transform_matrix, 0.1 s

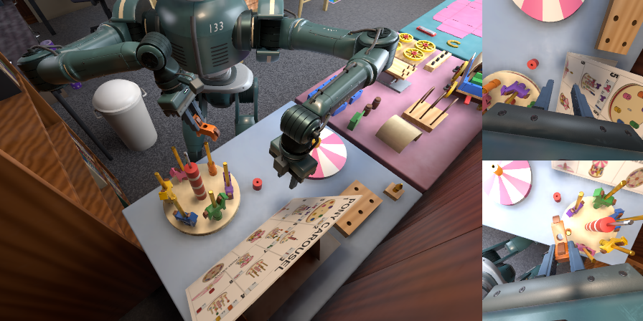R 366 27 254, 8 28 -96, 96 -28 0, 22. L 482 279 180, 1 0 -100, 75 66 1, 35. Base. Camera 813 203 750, -55 -7 -83, -8 100 -3
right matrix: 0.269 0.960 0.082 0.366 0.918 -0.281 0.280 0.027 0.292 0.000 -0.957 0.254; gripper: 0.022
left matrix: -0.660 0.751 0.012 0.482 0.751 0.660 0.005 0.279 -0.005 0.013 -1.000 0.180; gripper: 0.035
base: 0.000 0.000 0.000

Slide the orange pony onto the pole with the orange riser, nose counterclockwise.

right matrix: 0.268 0.960 0.082 0.379 0.918 -0.281 0.280 0.024 0.292 0.000 -0.956 0.241; gripper: 0.000
left matrix: -0.660 0.751 0.013 0.482 0.751 0.660 0.005 0.279 -0.004 0.013 -1.000 0.180
